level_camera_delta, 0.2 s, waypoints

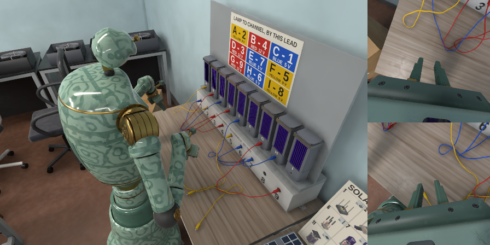R -20 851 807, 16 87 47, 95 0 -33, 28. L -180 824 1188, 32 93 19, 53 -1 -85, 28. Base. Camera 981, -4 63 78, 100 6 0

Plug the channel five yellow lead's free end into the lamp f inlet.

R468546471501476501500 L500500500500500500500 B500500500
